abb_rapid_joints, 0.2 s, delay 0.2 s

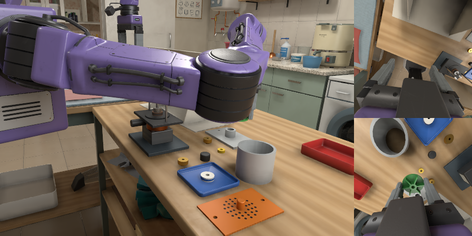R joints 75 58 115 95 -49 -130 -141, 529 -318 121, -1 1 -100, -67 75 1, 56. L joints 155 19 34 95 -4 -89 61, 490 146 259, 0 0 -100, 0 -100 0, 94. Torso joints 674. Base. Camera -65 -711 328, 65 70 -31, 74 -68 2
T_ROB_R: MoveAbsJ [75.4,58.1,115.2,94.6,-49.3,-129.9,-140.7], vmax, fine, tool0;
T_ROB_R: g_MoveTo 55.7;
T_ROB_L: MoveAbsJ [154.6,18.7,34.0,94.9,-3.8,-88.8,61.3], vmax, fine, tool0;
T_ROB_L: g_MoveTo 94.0;
Set_torso [673.6];
Set_base [0.0,0.0,0.0];

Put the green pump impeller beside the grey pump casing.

T_ROB_R: MoveAbsJ [63.6,57.0,118.0,85.9,-66.2,-115.3,-157.6], vmax, fine, tool0;
T_ROB_R: g_MoveTo 45.8;
T_ROB_L: MoveAbsJ [154.8,18.7,34.1,94.7,-3.6,-89.1,61.3], vmax, fine, tool0;
Set_torso [672.1];
